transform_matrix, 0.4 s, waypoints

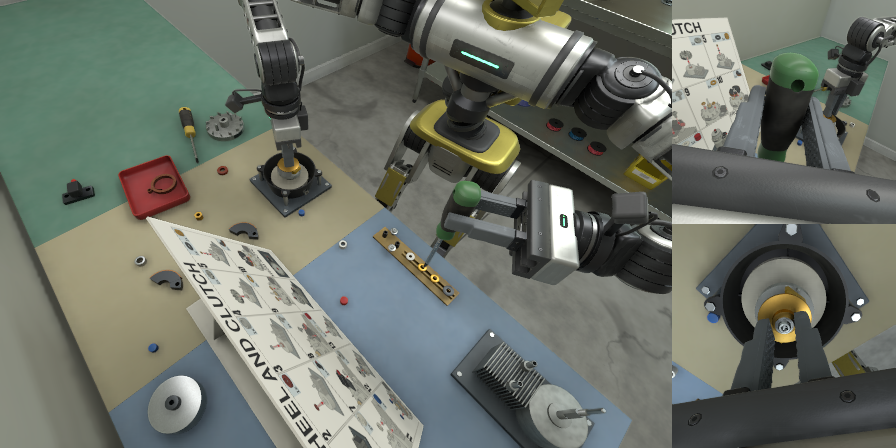R 400 -230 91, 0 1 -100, -60 -80 0, 18. L 455 131 281, 34 -94 -6, -94 -34 0, 31. Base. Camera 742 151 594, -46 -32 -83, -63 77 5
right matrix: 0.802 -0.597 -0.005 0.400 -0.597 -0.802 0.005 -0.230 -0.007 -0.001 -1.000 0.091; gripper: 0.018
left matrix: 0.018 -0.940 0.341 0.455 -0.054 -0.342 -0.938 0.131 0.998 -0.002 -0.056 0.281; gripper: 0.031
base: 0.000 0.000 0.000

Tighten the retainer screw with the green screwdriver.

right matrix: 0.967 0.255 -0.008 0.399 0.255 -0.967 -0.001 -0.230 -0.008 -0.002 -1.000 0.092
left matrix: 0.017 -0.940 0.341 0.455 -0.053 -0.342 -0.938 0.131 0.998 -0.002 -0.056 0.281; gripper: 0.000
